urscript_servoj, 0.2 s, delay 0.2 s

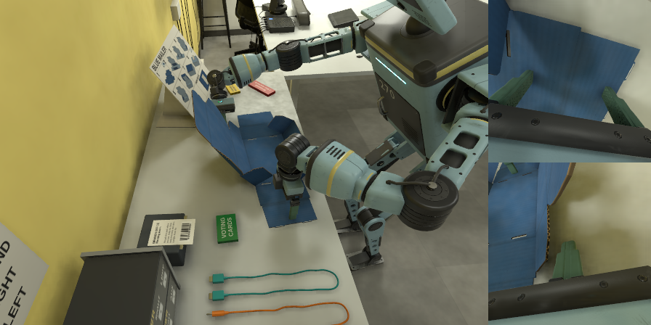R joints 104 19 -87 22 -37 79 -100, 679 -171 822, 0 82 -57, 100 -1 0, 0. L joints 107 40 -87 94 -99 86 -126, 537 213 815, 0 0 -100, 1 100 0, 110. Torso joints 374. Base. Camera 748 733 1527, -11 -70 -70, -98 18 -3
servoj([1.8102, 0.3237, -1.5209, 0.3820, -0.6460, 1.3756, -1.7422]) # right
rq_move(255) # right
servoj([1.8670, 0.7027, -1.5133, 1.6467, -1.7365, 1.5034, -2.2058]) # left
rq_move(1) # left
set_torso([0.374])
set_base([0.000, 0.000, 0.0000])

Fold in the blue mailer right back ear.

servoj([1.7985, 0.5334, -1.5350, 0.8124, -0.6741, 1.1909, -1.6103]) # right
servoj([1.8361, 0.6942, -1.5275, 1.6158, -1.7519, 1.4652, -2.2289]) # left
set_torso([0.373])
set_base([0.000, 0.000, -0.0002])
